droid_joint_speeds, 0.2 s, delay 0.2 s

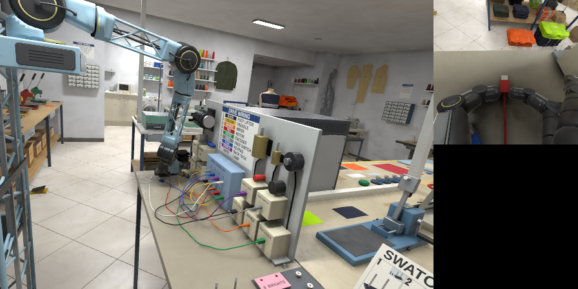R joints -8 93 13 92 -48 -37 61, 600 366 11, 24 66 -71, 97 -21 13, 13, tips 0 -21 157, 30 116 164, 0 15 158, -30 119 162. Torso joints 949. Base. Camera 230 -982 565, 43 87 -24, 90 -41 11

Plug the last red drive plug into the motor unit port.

[0.01, -0.14, 0.01, 0.16, 0.05, 0.00, -0.03, 1.00, 0.000, -0.019, 0.013, 0.000, -0.023, 0.017, 0.000, 0.032, 0.027, 0.000, -0.025, 0.014, 0.000, 0.000, 0.000, 0.00]
